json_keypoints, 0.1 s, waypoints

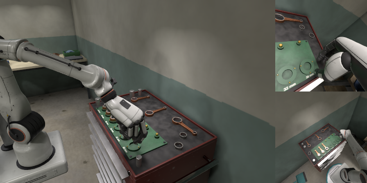R 449 -286 88, -1 2 -100, 65 -76 -2, 29, tips 21 41 177, 33 92 179, 9 92 178, -14 57 94, -30 55 85. Base. Camera 197 -810 562, 44 80 -41, 87 -48 -1
{"arm": {"points": [449.8, -288.5, 208.2, 433.1, -266.9, 88.8, 464.8, -304.3, 87.7], "thumb": [21.2, 41.4, 176.6], "index": [33.5, 91.7, 178.5], "middle": [8.9, 91.7, 178.2], "ring": [-13.9, 57.4, 94.0], "little": [-29.9, 55.5, 84.9]}, "base": [0.0, 0.0, 0.000]}

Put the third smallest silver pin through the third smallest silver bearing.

{"arm": {"points": [443.7, -353.7, 198.7, 426.9, -334.1, 79.0, 458.4, -371.4, 78.4], "thumb": [21.4, 41.6, 176.3], "index": [33.5, 92.2, 178.2], "middle": [8.9, 91.4, 178.2], "ring": [-13.9, 57.3, 94.1], "little": [-29.5, 55.6, 85.1]}, "base": [-0.2, 0.0, -0.001]}
